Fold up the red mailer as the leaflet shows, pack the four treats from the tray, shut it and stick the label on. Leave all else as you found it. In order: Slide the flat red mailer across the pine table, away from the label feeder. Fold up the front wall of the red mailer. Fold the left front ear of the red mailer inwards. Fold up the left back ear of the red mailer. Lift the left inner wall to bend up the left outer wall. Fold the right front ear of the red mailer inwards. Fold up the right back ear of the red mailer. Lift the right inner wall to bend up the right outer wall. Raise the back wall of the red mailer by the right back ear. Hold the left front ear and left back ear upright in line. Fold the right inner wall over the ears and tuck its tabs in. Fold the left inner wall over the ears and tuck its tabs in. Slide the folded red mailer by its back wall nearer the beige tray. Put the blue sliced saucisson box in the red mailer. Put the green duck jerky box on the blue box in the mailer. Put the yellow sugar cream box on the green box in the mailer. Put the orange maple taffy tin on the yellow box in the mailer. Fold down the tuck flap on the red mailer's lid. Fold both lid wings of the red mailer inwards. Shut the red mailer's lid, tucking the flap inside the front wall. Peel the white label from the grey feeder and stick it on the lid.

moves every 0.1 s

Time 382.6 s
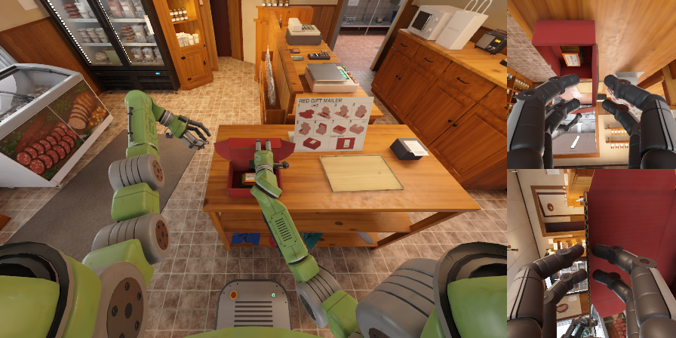C552 R509624378500521598500598479016t518481645i518513644m482513644r482483645e544638253 L447626389572569502500496600030t518523647i518477647m482477647r482523647e427588314 E500552

R501496498498501500500m500515504r500485504
R502491496497501501500i500506501m500506501r500494501
R507486482494500501500r500501499
R515485466490499502500
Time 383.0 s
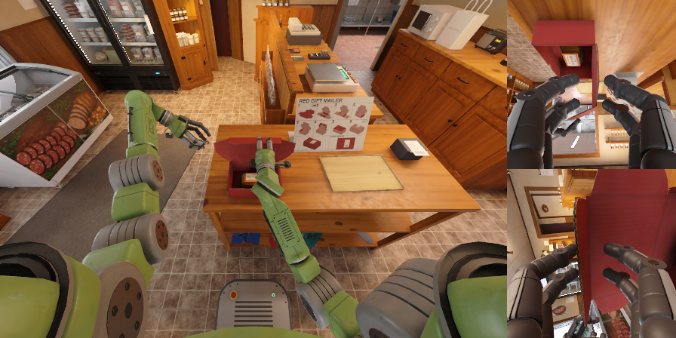C552 R511621373500528596499596472030t518477647i518523647m482523646r482475647e544637252 L447626389572569502500496600030t518523647i518477647m482477647r482523647e427588314 E500552

R525487467486499505500r500503499
R533492479485498509500r500502500
R537495490484497512500
R538497495484497512500
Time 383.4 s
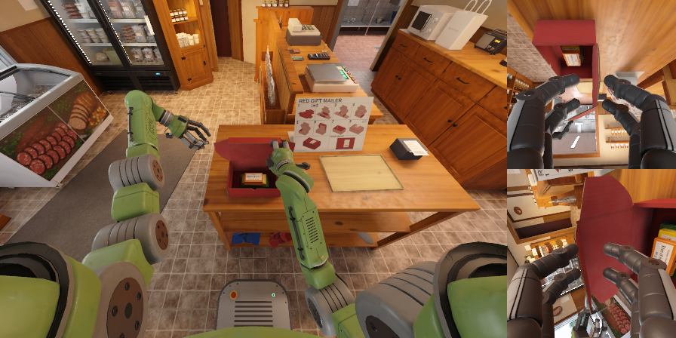C552 R522619366493545589490589455030t518477647i518523646m482523646r482477647e547634249 L447626389572569502500496600030t518523647i518477647m482477647r482523647e427588315 E500552

R538498498484498511500
R538499498484498511500
R538499500484497512500
R536500504485497512500
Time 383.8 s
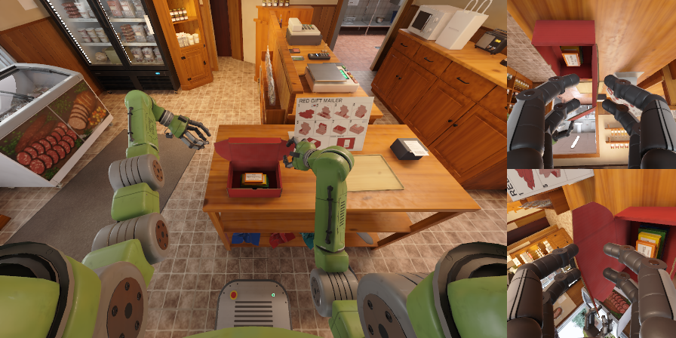C552 R539619365480563575478572434030t518477647i518523646m482523646r482477647e549627255 L447626389572569502500496600030t518523647i518477647m482477647r482523647e427588314 E500552

R529502509485495511500
R521503512485492510500
R515504515485491509500
R512504517486491509500
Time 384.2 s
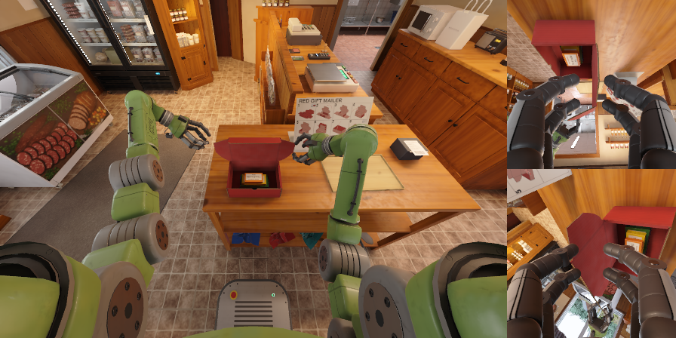C552 R547621370463573557477552418030t518477647i518523646m482523646r482477647e555618269 L447626389572569502500496600030t518523647i518477647m482477647r482523647e427588314 E500552

R510505517486491509500
R508505517486491509500
R508506518486491510500
R509506518486491510500 L501499498
